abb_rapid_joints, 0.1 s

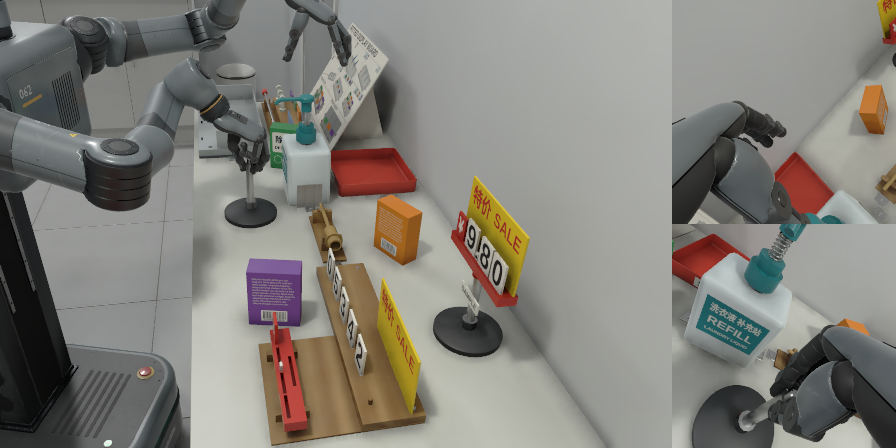R joints 76 26 -76 116 41 -93 95, 470 135 927, 1 2 -100, 99 14 1, 5, tips 16 34 123, 24 55 125, 6 56 124, -14 42 56. L joints 66 63 -30 110 65 -101 53, 601 215 1150, 0 0 -100, -100 -7 0, 96, tips 17 13 122, 29 -106 123, 6 -107 125, -18 -107 121. Torso joints 584. Camera 764 -964 1483, -8 85 -53, 99 11 4
T_ROB_R: MoveAbsJ [76.4,25.7,-75.7,115.8,41.0,-92.8,95.3], vmax, fine, tool0;
T_ROB_R: g_MoveTo 4.9;
T_ROB_R: Set_thumb [16.3,34.3,123.2];
T_ROB_R: Set_index [24.2,55.3,124.7];
T_ROB_R: Set_middle [5.6,56.1,124.4];
T_ROB_R: Set_ring [-13.5,42.5,56.4];
T_ROB_L: MoveAbsJ [66.2,62.8,-29.6,110.1,64.6,-101.0,52.7], vmax, fine, tool0;
T_ROB_L: g_MoveTo 96.0;
T_ROB_L: Set_thumb [16.9,12.7,122.0];
T_ROB_L: Set_index [29.1,-106.0,123.5];
T_ROB_L: Set_middle [5.6,-106.9,124.6];
T_ROB_L: Set_ring [-18.0,-107.0,121.0];
Set_torso [583.8];

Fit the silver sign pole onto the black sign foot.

T_ROB_R: MoveAbsJ [74.8,30.3,-74.7,117.2,41.1,-90.9,92.3], vmax, fine, tool0;
T_ROB_R: g_MoveTo 0.0;
T_ROB_R: Set_thumb [22.3,70.5,105.1];
T_ROB_R: Set_index [22.3,35.8,115.6];
T_ROB_R: Set_middle [5.6,38.7,114.3];
T_ROB_R: Set_ring [-13.4,42.2,56.8];
T_ROB_L: MoveAbsJ [66.3,62.7,-29.7,109.9,64.5,-101.0,52.7], vmax, fine, tool0;
